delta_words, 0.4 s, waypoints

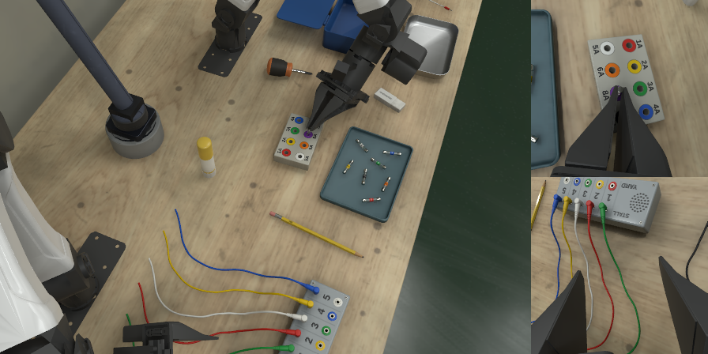R -70 687 129, 63 74 24, 7 25 -96, 75. L 86 752 571, -49 70 -52, -76 -5 65, 5. Camera 797, 0 85 52, 100 0 0

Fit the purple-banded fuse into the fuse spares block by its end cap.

L down 2 tipaway 0 close 2
